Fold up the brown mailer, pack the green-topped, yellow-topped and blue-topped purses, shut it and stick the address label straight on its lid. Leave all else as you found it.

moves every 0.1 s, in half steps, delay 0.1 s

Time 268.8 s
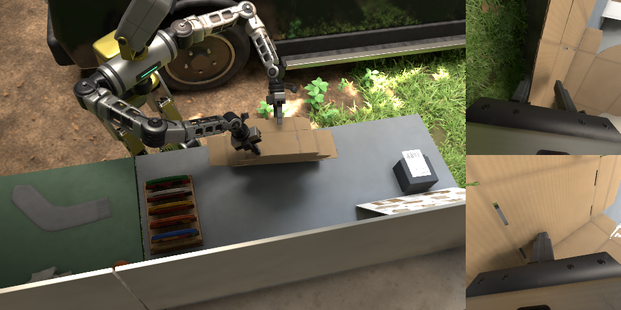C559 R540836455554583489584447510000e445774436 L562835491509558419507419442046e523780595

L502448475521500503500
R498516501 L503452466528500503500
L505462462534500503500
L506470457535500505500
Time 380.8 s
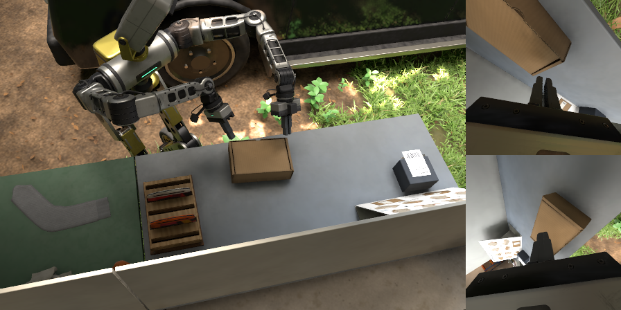C559 R510794446549574454447567551000e425737431 L563805461515576437583525550014e532763564

L487482563513510469500
L488480561513512469508
L487478563510512468500
L487480563510512468509
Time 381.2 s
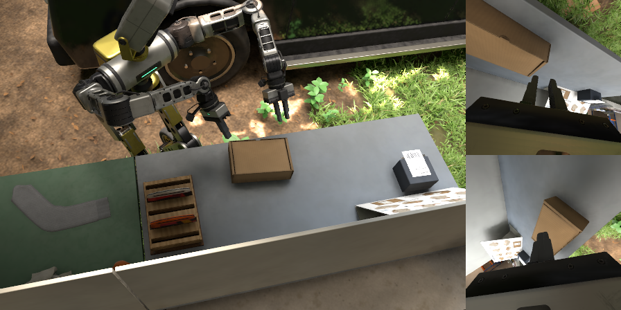C559 R508792445549574454446567552000e423736430 L561800474529576441590499543022e529762577

L487478563513512469500
L489480556511510470500
L492488535506506482500
hold
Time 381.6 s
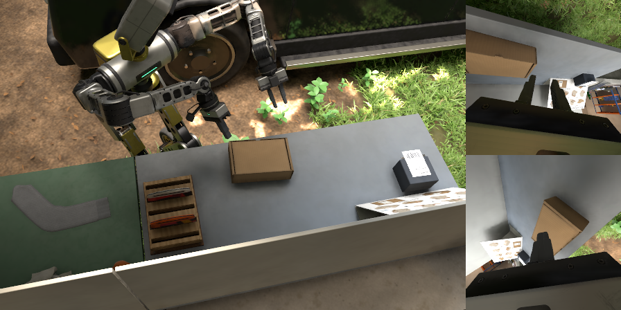C559 R508792445548574454446567552000e423736430 L557795489543571444590473534031e525765591

L500500500
hold
hold
hold
L498500501
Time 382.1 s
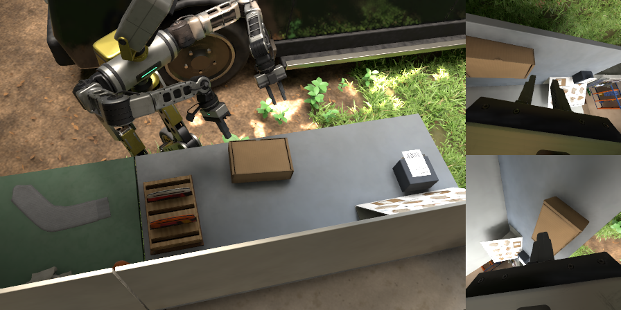C559 R508792445548574454446567552000e423736430 L557795489543571445590472534031e525765591

R498498501 L497498503
hold
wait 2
B500500499
B500500493
